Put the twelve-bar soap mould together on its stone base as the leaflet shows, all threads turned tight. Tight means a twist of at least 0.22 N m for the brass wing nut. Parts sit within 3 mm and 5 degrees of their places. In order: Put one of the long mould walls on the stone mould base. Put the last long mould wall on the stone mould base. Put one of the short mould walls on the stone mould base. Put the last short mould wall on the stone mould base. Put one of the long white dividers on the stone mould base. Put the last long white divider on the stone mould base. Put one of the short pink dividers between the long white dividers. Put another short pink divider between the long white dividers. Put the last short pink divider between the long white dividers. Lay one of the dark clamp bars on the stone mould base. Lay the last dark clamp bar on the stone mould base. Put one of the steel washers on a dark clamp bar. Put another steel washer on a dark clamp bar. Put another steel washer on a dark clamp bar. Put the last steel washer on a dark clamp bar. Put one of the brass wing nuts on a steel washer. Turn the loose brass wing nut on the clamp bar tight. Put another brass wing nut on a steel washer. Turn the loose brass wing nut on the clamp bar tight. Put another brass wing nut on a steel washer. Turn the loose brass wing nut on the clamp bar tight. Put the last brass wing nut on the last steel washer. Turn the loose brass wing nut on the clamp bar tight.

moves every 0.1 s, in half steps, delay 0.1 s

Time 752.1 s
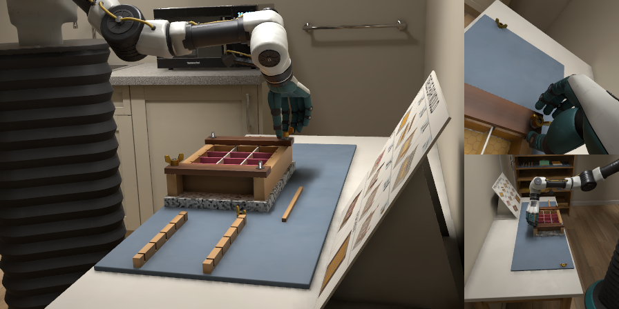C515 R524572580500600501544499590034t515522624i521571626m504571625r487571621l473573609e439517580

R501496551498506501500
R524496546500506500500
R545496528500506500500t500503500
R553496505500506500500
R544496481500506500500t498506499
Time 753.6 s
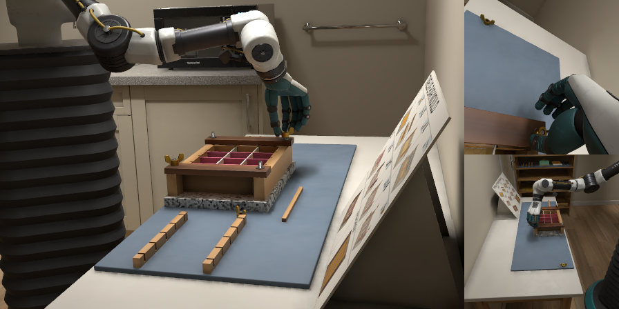C515 R524572586500600499558501582037t511519625i521571626m504571625r487571621l473573609e435522580

R550496513500506500500t505504500
R549496487500506500500t502506499
R536496467t499507499
R512496453499504498500t496507499
R487496449499506498500t493504500
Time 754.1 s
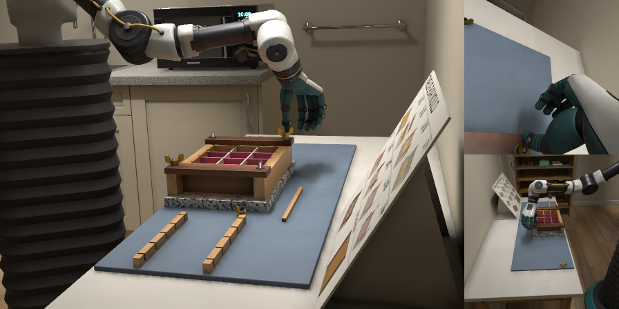C515 R534572586499600501562500579034t522522624i521571626m504571625r487571621l473573609e445517588

R463498459500506500500t493500500
R448498477498506501500t494496501
R449498507498506501500t497494501
R457496534500506500500t500493501
R483496550502506499500t502494501
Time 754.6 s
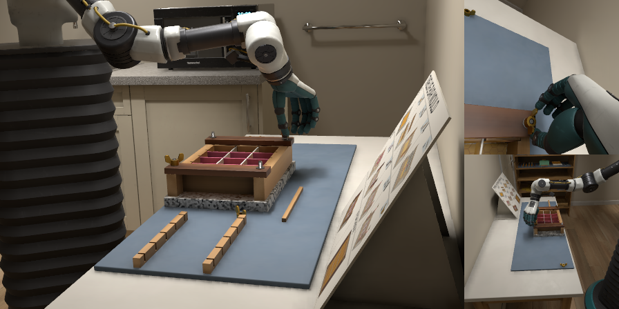C515 R526572580500600500566501575030t511526624i521571626m504571625r487571621l473573609e433521577

R505496552500506500500t504496500
R530498540500506500500t505499500
R547496522500506500500t505503500
R550496496500506500500t504506500
R541496473499504498500t502508499
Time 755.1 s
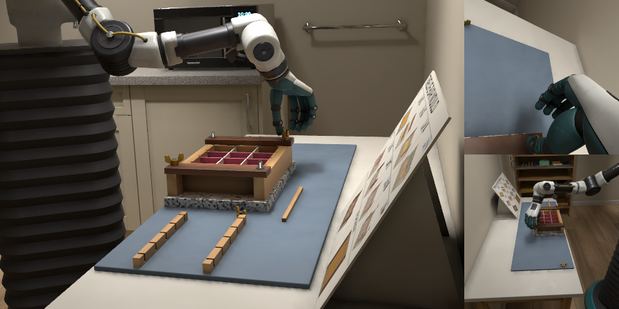C515 R530573588499600500570500572040t517516625i521571626m504571625r487571621l473573609e439522585

R521496455499504498500t498507499
R499496449499506498500t495506499
R476496454499506498500t494502500
R455498468499506498500t493498500
R447498495500504500500t495495501
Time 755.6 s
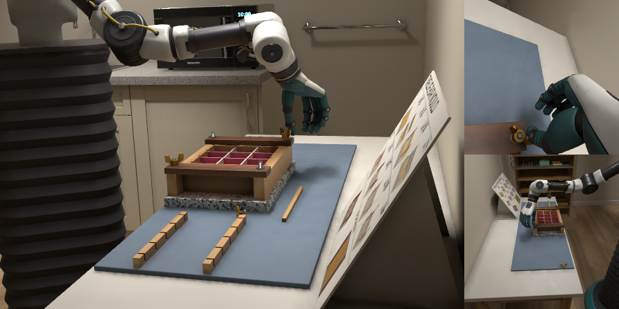C515 R533572580500600500573500568027t518529623i521571626m504571625r487571621l473573609e440519583

R452498521500506500500t498493501
R472496543500506500500t500494501
R494496552500506500500t503495501
R522496545500506500500
R542498531500506500500t505500501
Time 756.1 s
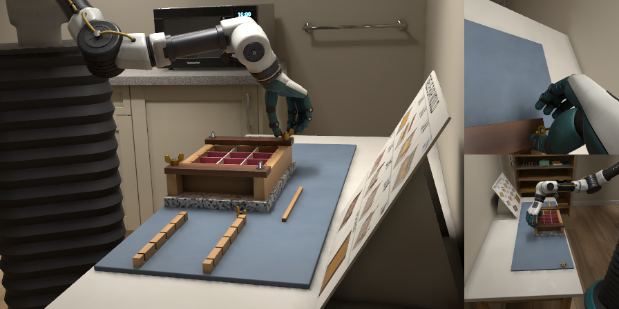C515 R525573586500600500577500564037t511519624i521571626m504571625r487571621l473573609e430524579

R552498506500506500500t505503500
R549498483500506500500t504506500
R530496461500506500500t501508499
R508496450499504498500t496508499
R482496449499506498500t494506499
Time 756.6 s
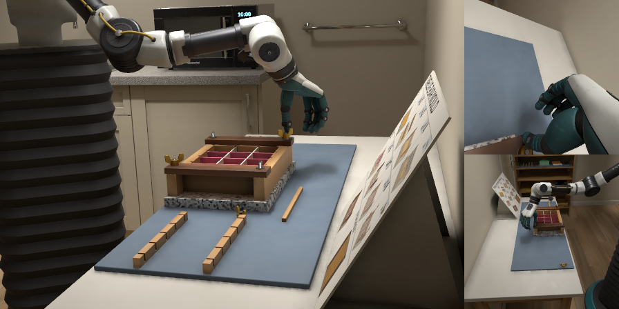C515 R535573584499600501580500560034t522522625i521571626m504571625r487571621l473573609e440521584

R463496461497506499500t492502499
R451498485t492497500
R451498511500504500500t495493501
R466496535500506500500t498493501
R488496546500506500500t501493501
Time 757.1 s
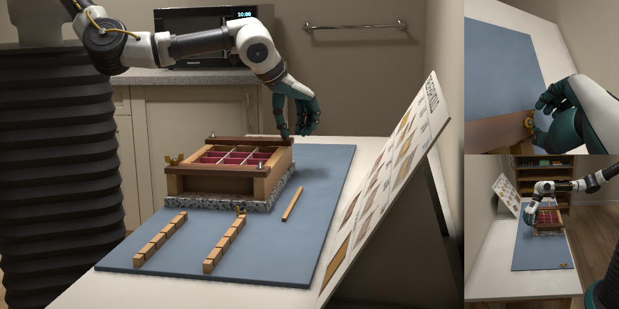C515 R528573579500600500582500557028t511528623i521571626m504571625r487571621l473573609e430522576

R509496539500504500500t503495501
R515498527500504500500t505498501
R512496515t506501500
Rt507505500
Rt507507499
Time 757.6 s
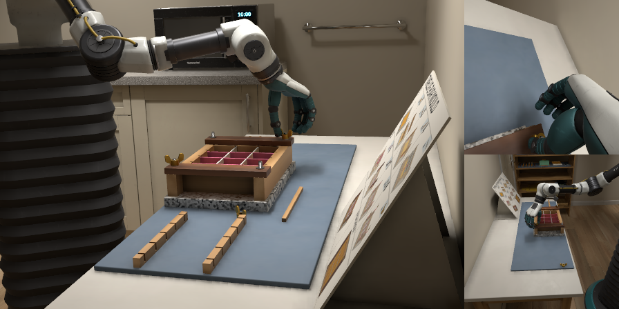C515 R528573586500600500585500553041t511515625i521571626m504571625r487571621l473573609e429526579

Rt507509499
R501496504t506510499
Rt505510499
R501496502t504511499
R492494497t503511499
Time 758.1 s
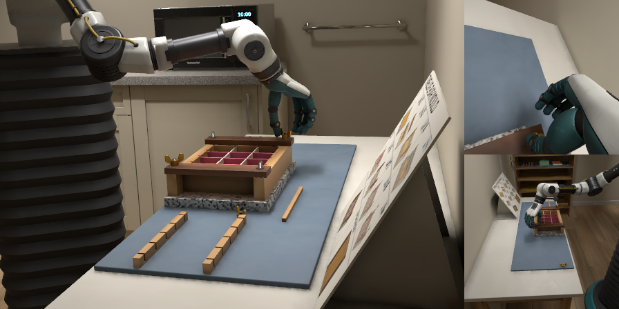C515 R528573585500600500585500553037t516519625i521571626m504571625r487571621l473573609e429526579

R485494489t501504500i500495500m500495500r500495500l500496500
R480492482t500510498i500494499m500497499r500494500l500494500
R479492480t500523493i499485496m501492498r500497500l500496500
R483494485t502535486i499480493m501490496
Rt498494502i500503501m500499501
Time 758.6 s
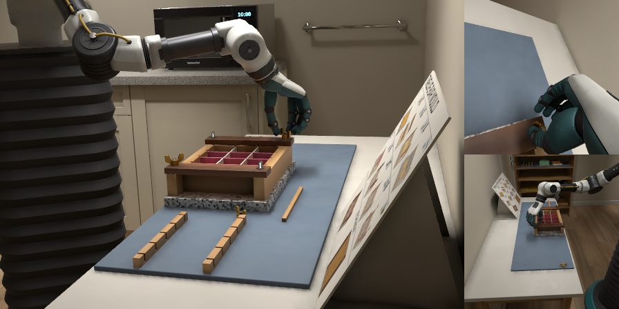C515 R525572582500600500585500553016t517533622i521563624m504566624r487566621l473568609e425524575

Rt498485505i501510503
Rt498482505i501511503m500505502
Rt499493502i500504501m500502501
Rt500499500i499500500
Rt500508500i500494500m500495500r500495500l500495500
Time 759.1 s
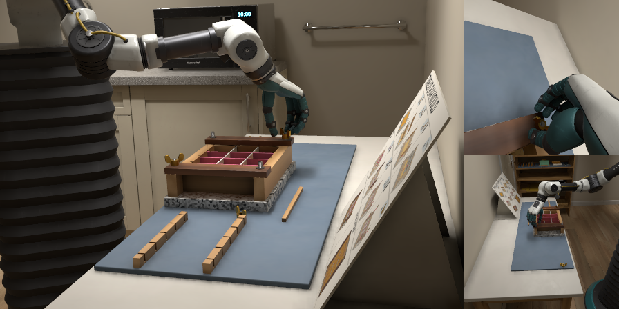C515 R524572582500600500585500553026t515526625i521567626m504566626r487567621l473568609e425523573

R499496503500506500500m500494500
R499496503500510500500t500506500i500494500m500494500r500495500l500495500
R499496503500514500500t500506500i500494500m500494500r500495500l500495500
R499498503500514500500t500506499i500494499m500499499r500495500l500495500
R499498503500514500500t500506500i500494500r500495500l500494500
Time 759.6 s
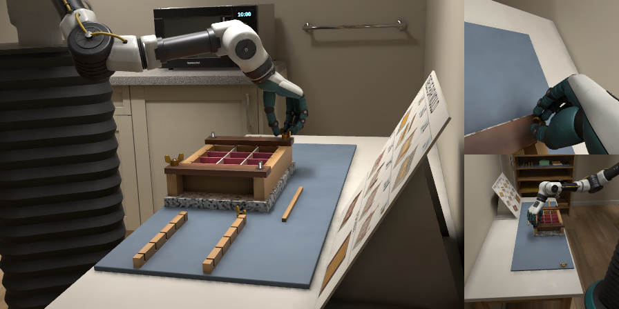C515 R524572582500600500588500547008t515536625i521558626m504560627r487559622l472561609e423524574

R499498503500514500500t500505500i500495500r500495500l500494500
R501496502500514500500t500499500i500495500r500495500l500495500
R501496502499514498500t502515494i499493497m500495498r501497499l500498500
Rt504530485i499487493m500491497r501494498
R498498501500506500500t506541476i499482489m500489495r501492497
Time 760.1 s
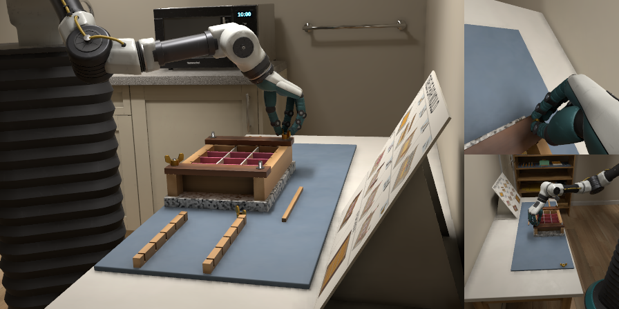C515 R524572582500600500593500536002t515539624i521552625m504559625r487556622l472554610e422526574

R499496503500516500500t506538477r501493497
R501496502498530501500t505537478i499479490m501490496r501494497
R501496502498538501500i500478489
R501496502500540500500
R501496502500540500500
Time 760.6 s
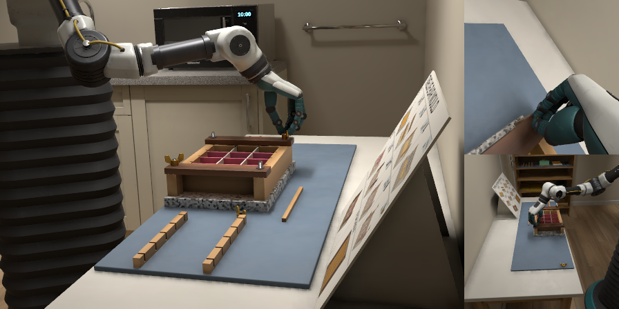C515 R525572582500600500599500517000t516542623i520554625m504558624r487553622l472554610e421529578

R501496502501540502500
R503496501501540502500
R503496501500540500500
R501496502500540500500
R502496499500540500500
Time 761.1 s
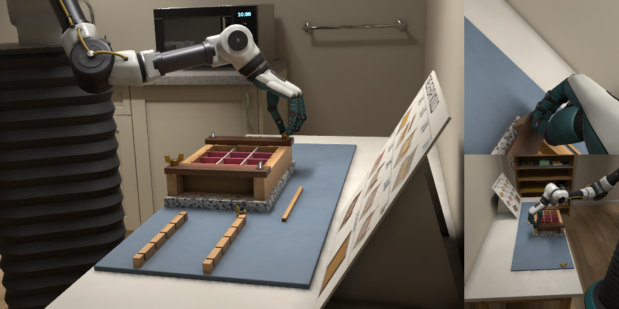C515 R526572582501600500599499483000t516541624i521553625m504558624r487554622l472554610e421534585

R502496499501540502500
R502496499501540502500
R502496499500540500500
R502496499500540500500t504537478i498480490
R501496497500542500500
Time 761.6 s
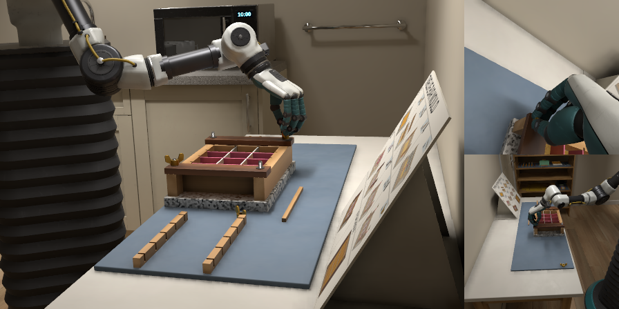C515 R527572582500600500587500452000t515541624i521553625m504558624r487555622l472554610e425537594

R501496497501542502500
R501496497500540500500
R499496498500540500500i497482491r501492496
R499496496500540500500
R499498496501542502500t506539478i497485492
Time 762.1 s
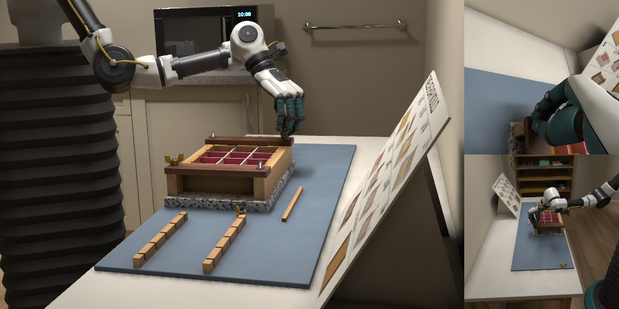C515 R528572581500600500566499425000t514540624i522551624m504559624r487557622l472554610e431536603

R499498496501542502500
R498498494500542500500
R498498494500542500500t509539477i496490495r502489495
R495498493500538500500
R496498495501526502500
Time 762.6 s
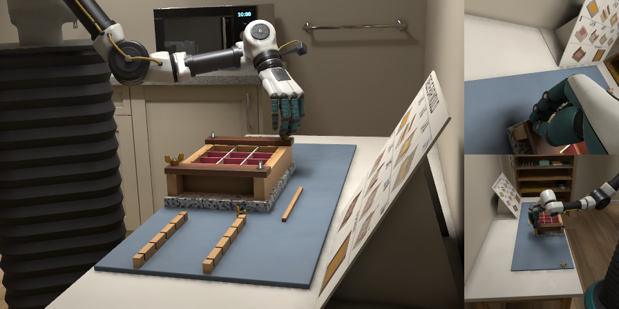C515 R528572581500600500537500407000t512539624i524546623m504559625r487560623l472554610e439533609

R494498496
hold
Rt512540476i496493496r502486494
hold
Rt506522491i499495498m500495498r501493497
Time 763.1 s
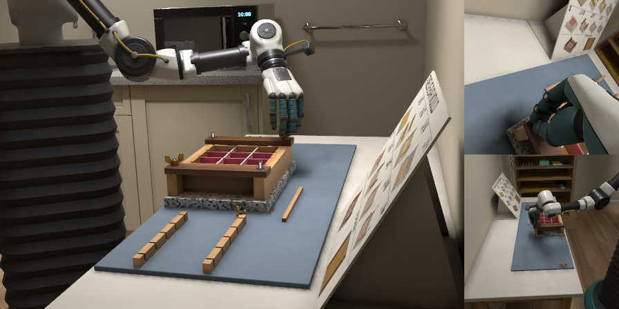C515 R529572581500600500531500405000t512539624i521548623m504559625r487560623l472554610e440532610

Rt499500500i503497499m500500501r499500500
Rt500498500i504500499m500503500r499502500l500502500
Rt499497499i502503499m500505500r500504500l500505500
Rt501493499i502512501m500510500r501505499l501509500
Rt502493499i500513502m500505500l500509500
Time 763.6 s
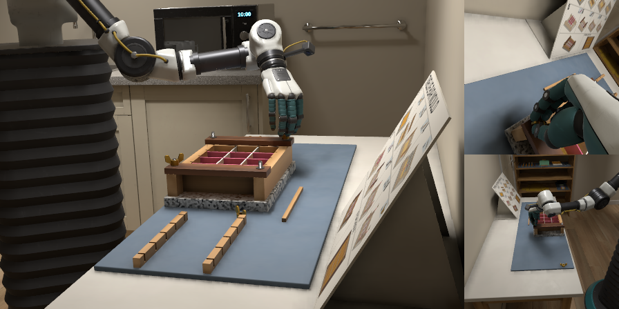C515 R528572580499600500530500404007t511534624i524550622m504563624r487564623l472557610e440532610

Rt503495500i498510502m500500501r500501499l500507500
Rt502499501i497505502l500505500
Ri498503501r500499500l500502500
hold
Ri499501500
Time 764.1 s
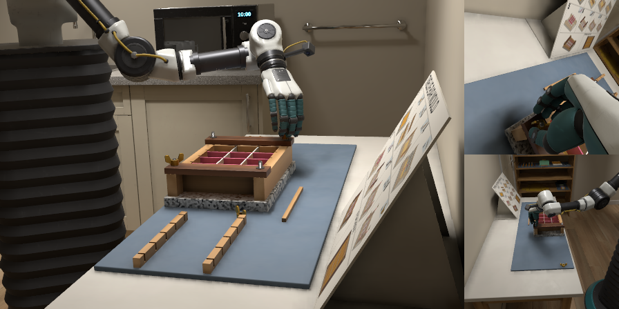C515 R528572580499600500530500405020t514529625i521564625m504564625r488565622l472567610e440532610

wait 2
R499464503
R498434505499496498500t501495500i500505500m500505500r500505500l500505500
R494416517499484498500
R488428530500472500500
R487452539500464500500
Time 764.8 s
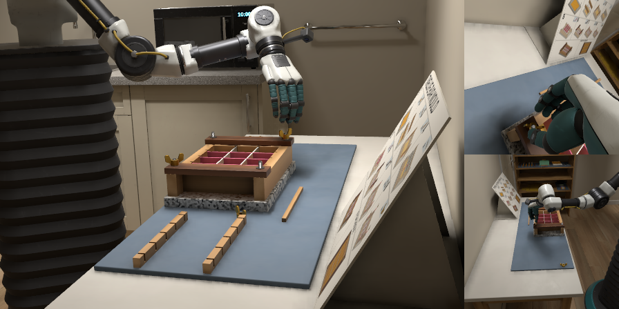C515 R528561582500600500536500407029t515525625i521568625m504569626r488570622l472571610e439533608

R488480541500462500500
R489496543500460500500
R489498543498460501500
R489496543499460498500
R488496541499460498500
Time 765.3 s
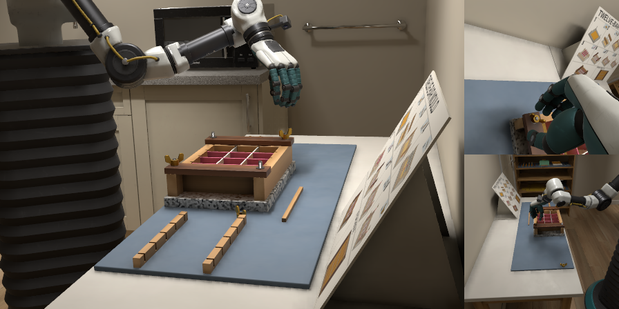C515 R525557592500600499565499424030t515524625i521569625m504569626r488570622l472571610e433537609

R486496542500458500500
R487496544500458500500
R489496543500460500500
R489498543499460498500
R489496543501460497500
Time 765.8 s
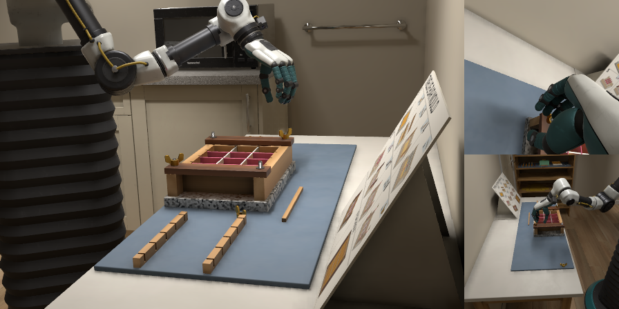C515 R523557602501600499587498452030t515524625i521569625m504569626r488570622l472571610e427541608

R489498543502460499500
R488496541500460500500
R489496543499460498500
R487496544499460498500
R489498543502460499500
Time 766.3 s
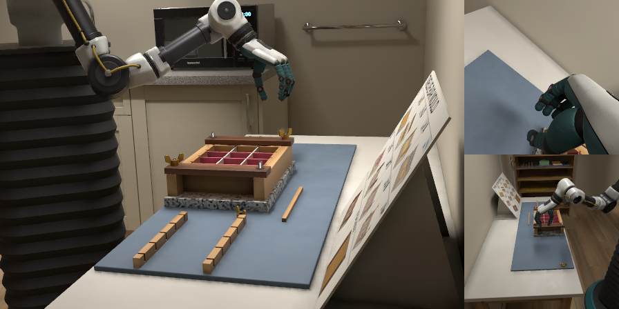C515 R521557613503600499599497485030t515524625i521569625m504569626r488570622l472571610e423542608

R489498543502460499500
R488496541500460500500
R488496541500460500500
R489496543502458499500
R489496543501458497500
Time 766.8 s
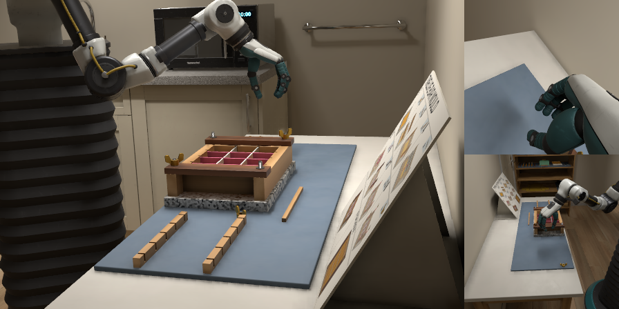C515 R518557622503600500599497516030t515524625i521569625m504569626r488570622l472571610e422543608

R489498543501460497500
R489498543500460500500
R489496543500460500500
R489496543502460499500
R489496543502460499500
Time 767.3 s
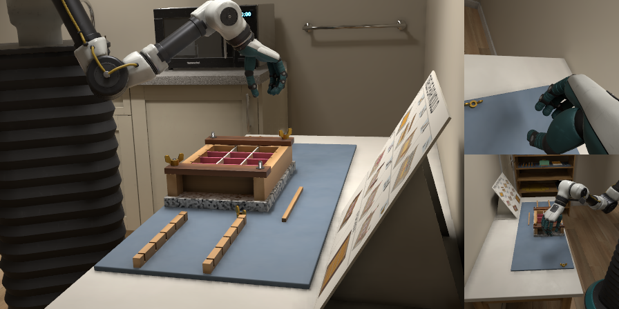C515 R516557632503600501587496549030t515524625i521569625m504569626r488570622l472571610e423542609

R489496543502460499500
R489496543502458499500
R489498543500458500500
R491496542500460500500
R489498543502460499500
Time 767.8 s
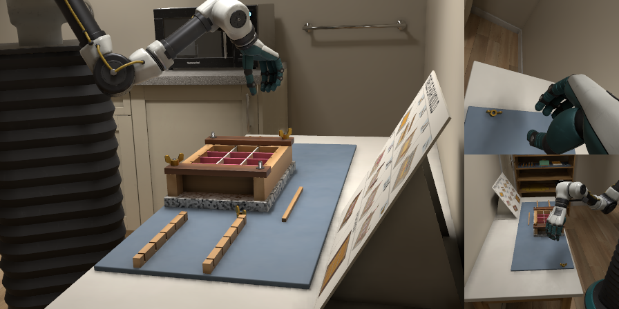C515 R514557644503600503561496579030t515524625i521569625m504569626r488570622l472571610e428541613

R489498543502460499500
R488504541502460499500
R489512539502464499500
R492538533500470500500
R492562524500478500500
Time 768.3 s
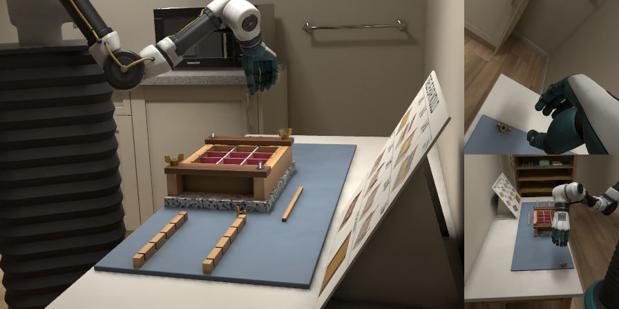C515 R512559654502600506532494594030t515524625i521569625m504569626r488570622l472571610e432539620

R494576513500486500500
R496576506
R496570501
R496558501
R498534501
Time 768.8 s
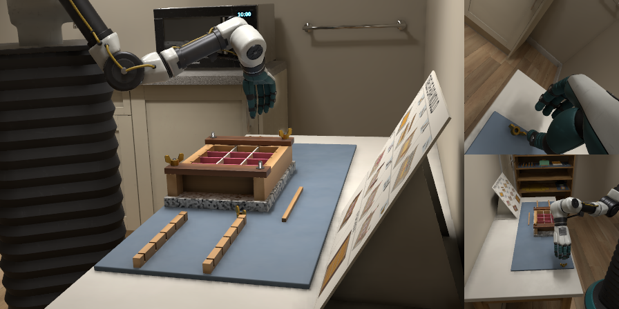C515 R511578656501600506524494597030t515524625i521569625m504569626r488570622l472571610e429541622

hold
R498498501
hold
hold
R498516501500504500500
R498534501500506500500t500505500i500496500m500496500r500495500l500496500
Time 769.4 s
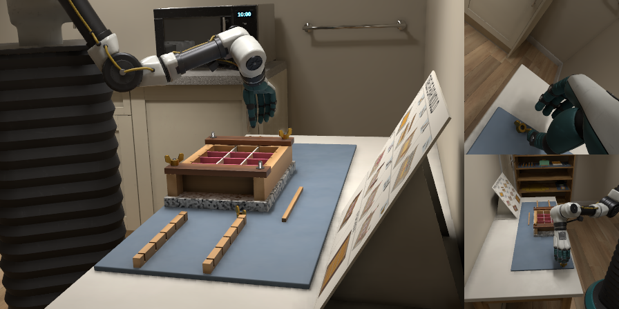C515 R511581656502600506524494597030t515524625i521569625m504569626r488570622l472571610e429541622

R496544501500506500500t500507499i500498500m500498500
R496542501t500504500i500497500m500497500
R498538501t500505499i500498500
R498530501t500503500i500495500m500495500r500495500l500495500
R498518501t500504500i500495500m500495500r500494500l500494500
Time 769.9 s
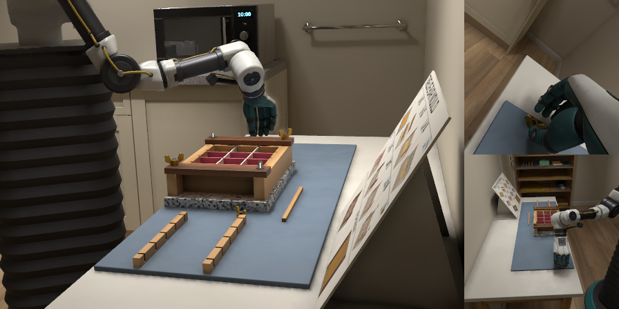C515 R511592656501600506528494596019t515531624i521565625m504565626r488565622l472567610e428542623

R498506501i500495500m500494500r500494500l500494500
Rt499504500i500495500m500494500r500494500l500494500
Rt499504500i500494500m500494500r500494500l500494500
Rt499499500i500500499m500494500r500494500l500494500
Rm500494499r500495499l501495500
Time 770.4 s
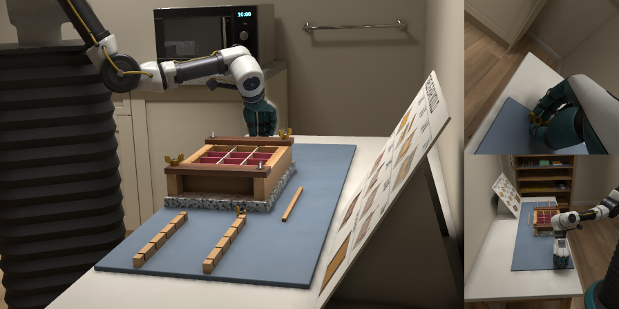C515 R511593656502600506528494596009t516533625i521559626m504556626r488555622l472557610e428542623

Rt500507498i500494499m500499499
Rt500513496i500491498m500499498r500498500
Rt501518494i499490497m500498498
Ri499491497
Rt501516495
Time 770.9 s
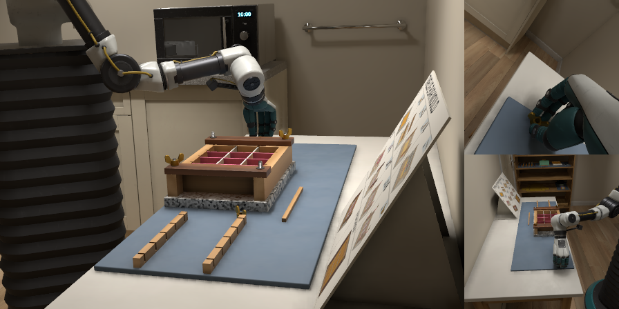C515 R511594656502600506528494596007t516534624i521558626m504555625r488551622l473553610e428542623

hold
Ri499490497
R497490503
R497468503
R499438503
